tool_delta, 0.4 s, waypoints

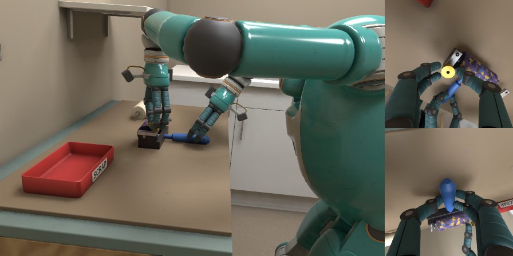R 27 275 854, -55 83 -12, -10 -21 -97, 18, tips 0 -19 145, 12 18 146, -12 15 145. L -80 229 799, 1 100 -1, -45 1 89, 29, tips 0 24 145, 12 -23 147, -12 -23 147. Base. Camera 309, 2 29 96, 100 -7 0

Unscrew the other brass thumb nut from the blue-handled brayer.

R500500500500500500485t500510497i500489496m500496499 L499499500500501611501t500500500i500500500m500500500
